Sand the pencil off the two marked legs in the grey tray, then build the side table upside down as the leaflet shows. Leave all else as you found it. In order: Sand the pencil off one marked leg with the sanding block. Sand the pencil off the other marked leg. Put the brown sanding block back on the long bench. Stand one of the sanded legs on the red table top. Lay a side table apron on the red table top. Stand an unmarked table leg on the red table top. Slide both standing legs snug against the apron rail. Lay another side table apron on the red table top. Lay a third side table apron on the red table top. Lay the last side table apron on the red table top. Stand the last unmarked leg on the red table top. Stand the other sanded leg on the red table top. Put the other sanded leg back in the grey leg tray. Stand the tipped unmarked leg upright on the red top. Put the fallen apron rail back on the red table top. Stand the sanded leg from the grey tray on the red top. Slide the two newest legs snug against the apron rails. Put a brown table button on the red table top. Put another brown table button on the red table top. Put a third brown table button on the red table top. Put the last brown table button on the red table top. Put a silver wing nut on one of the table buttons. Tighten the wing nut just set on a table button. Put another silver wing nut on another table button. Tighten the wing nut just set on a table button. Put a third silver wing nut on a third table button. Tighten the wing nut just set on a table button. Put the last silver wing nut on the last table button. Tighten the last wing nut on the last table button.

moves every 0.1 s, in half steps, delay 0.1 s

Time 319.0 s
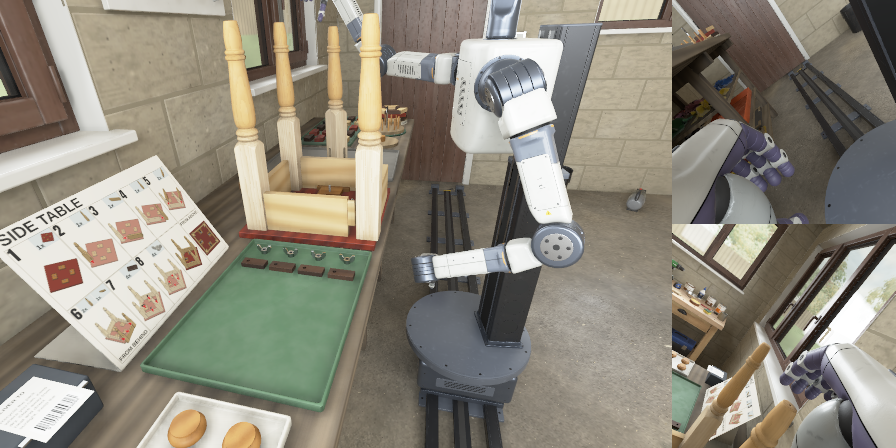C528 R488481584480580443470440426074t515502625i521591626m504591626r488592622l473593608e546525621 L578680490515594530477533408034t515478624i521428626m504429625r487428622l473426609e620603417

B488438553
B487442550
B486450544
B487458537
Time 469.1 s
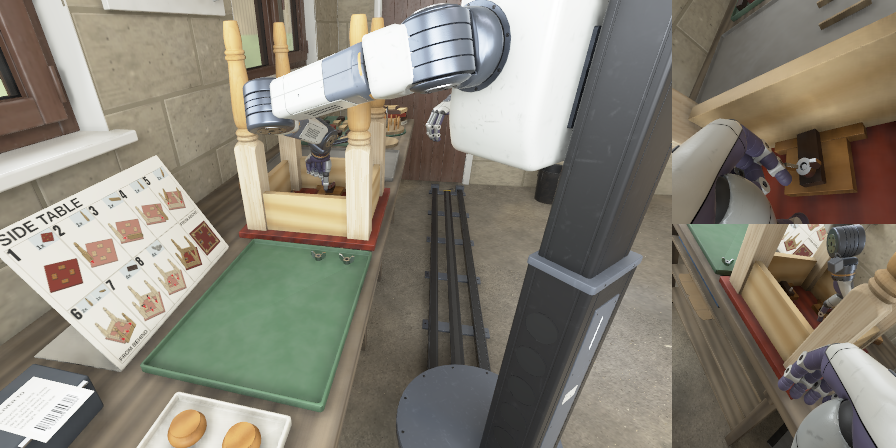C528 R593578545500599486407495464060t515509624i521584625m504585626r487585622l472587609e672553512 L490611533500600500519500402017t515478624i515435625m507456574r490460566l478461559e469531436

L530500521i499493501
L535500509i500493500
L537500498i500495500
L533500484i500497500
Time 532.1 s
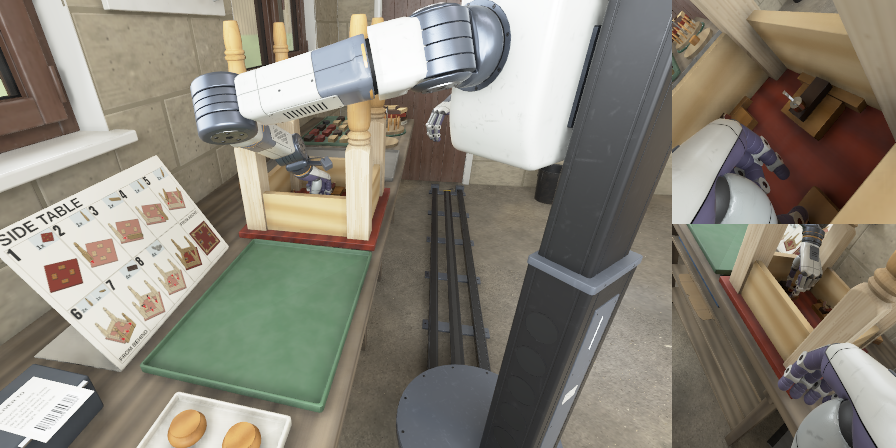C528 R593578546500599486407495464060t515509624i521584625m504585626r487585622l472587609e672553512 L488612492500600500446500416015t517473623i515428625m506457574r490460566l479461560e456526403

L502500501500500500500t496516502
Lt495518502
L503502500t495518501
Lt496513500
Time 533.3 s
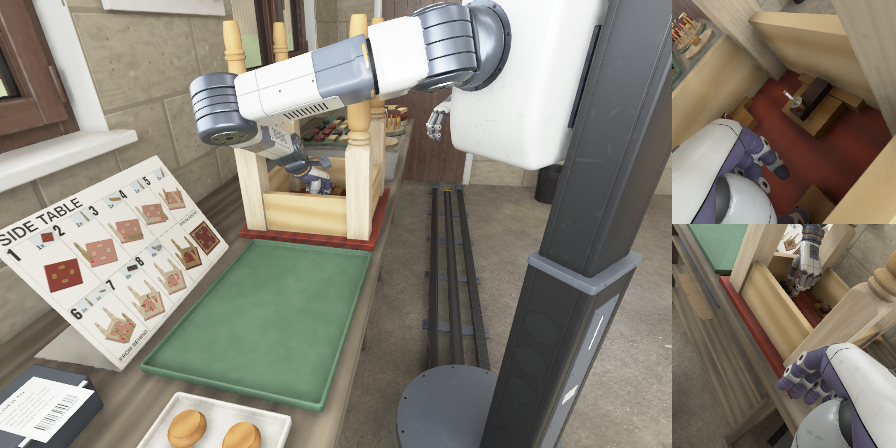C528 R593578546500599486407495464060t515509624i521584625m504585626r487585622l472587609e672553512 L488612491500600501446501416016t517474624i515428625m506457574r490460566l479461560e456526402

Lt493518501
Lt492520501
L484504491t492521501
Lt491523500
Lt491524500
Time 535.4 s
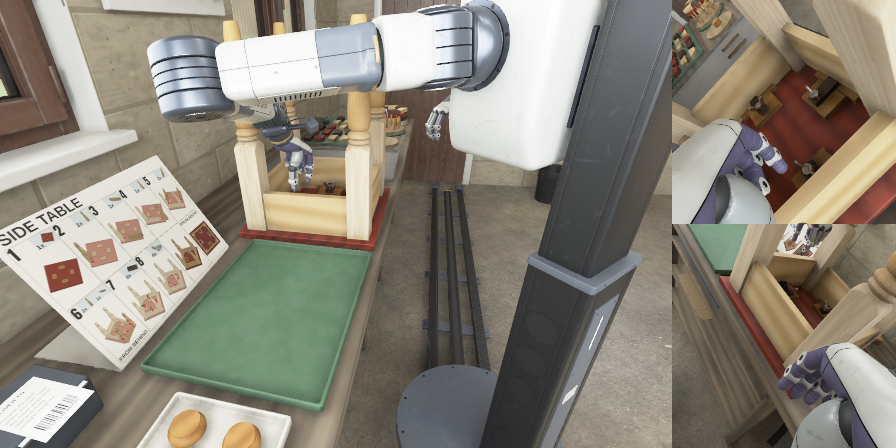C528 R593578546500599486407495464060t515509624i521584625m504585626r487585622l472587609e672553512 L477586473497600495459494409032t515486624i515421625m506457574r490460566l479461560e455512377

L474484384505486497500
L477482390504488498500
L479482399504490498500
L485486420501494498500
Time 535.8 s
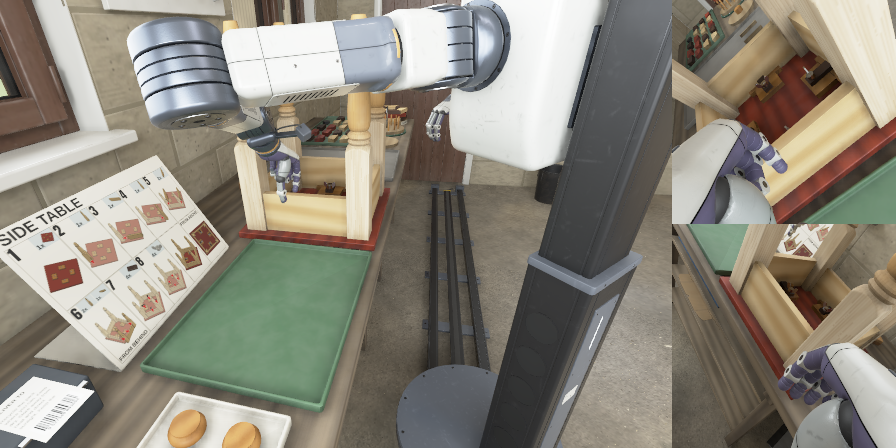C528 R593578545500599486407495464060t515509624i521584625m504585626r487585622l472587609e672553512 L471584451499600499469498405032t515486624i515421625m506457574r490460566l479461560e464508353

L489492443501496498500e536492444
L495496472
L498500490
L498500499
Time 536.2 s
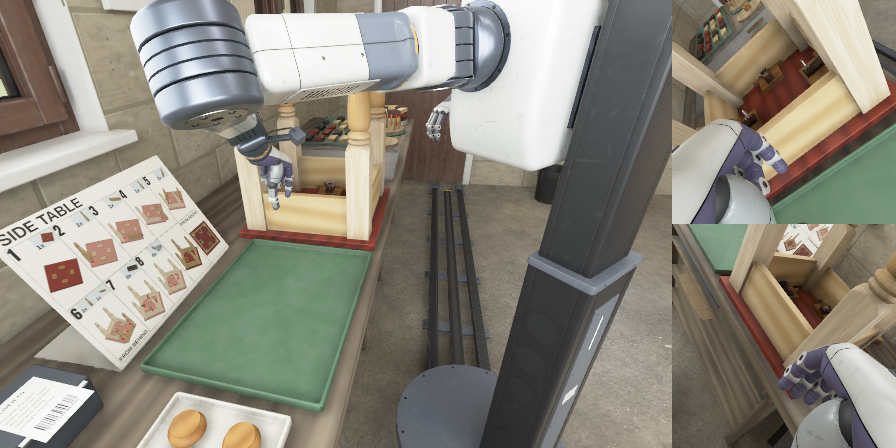C528 R593578545500599486407495464060t515509624i521584625m504585626r487585622l472587609e672553512 L469582439499600500472500404032t515486624i515421625m506457574r490460566l479461560e472505341

hold
hold
hold
hold
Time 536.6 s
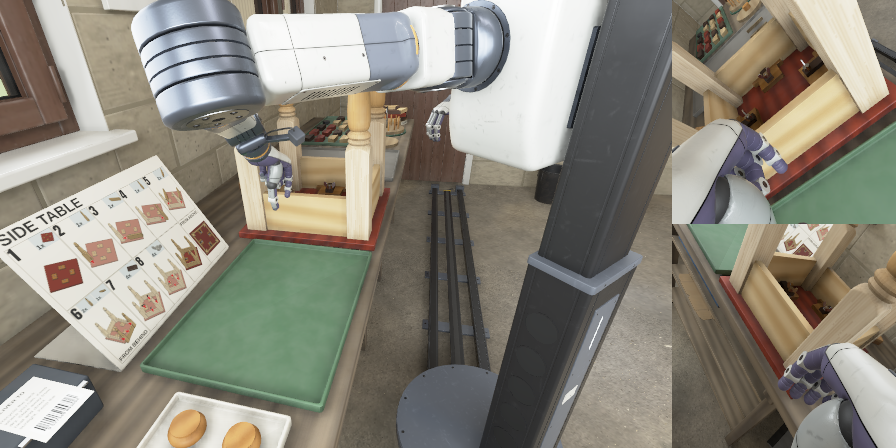C528 R593578545500599486407495464060t515509624i521584625m504585626r487585622l472587609e672553512 L469582439499600500472500404032t515486624i515421625m506457574r490460566l479461560e472505341

hold
hold
hold
hold
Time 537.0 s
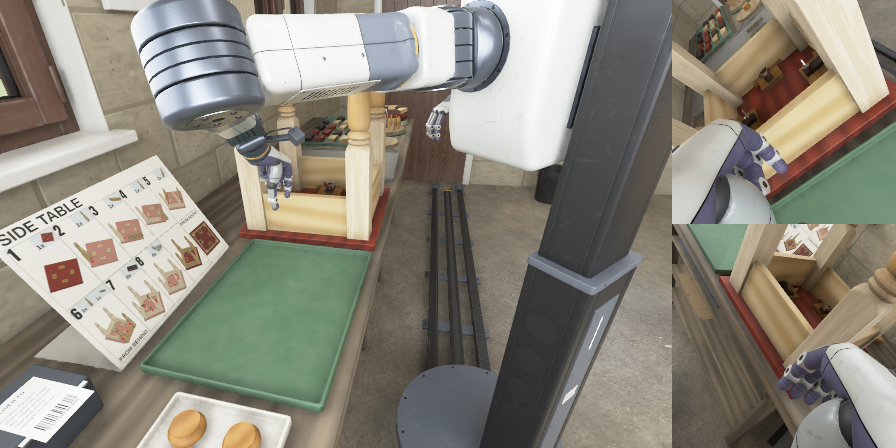C528 R593578546500599486407495464060t515509624i521584625m504585626r487585622l472587609e672553512 L469582439499600500472500404032t515486624i515421625m506457574r490460566l479461560e472505341

hold
hold
hold
hold
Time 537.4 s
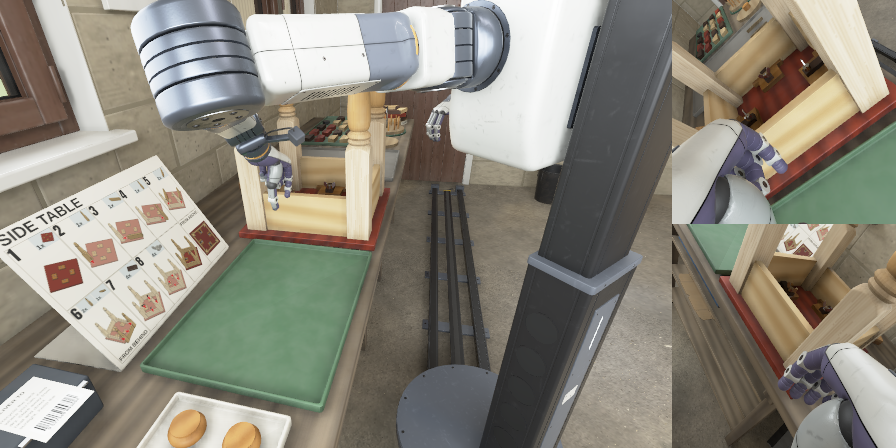C528 R593578545500599486407495464060t515509624i521584625m504585626r487585622l472587609e672553512 L469582439499600500472500404032t515486624i515421625m506457574r490460566l479461560e472505341

done
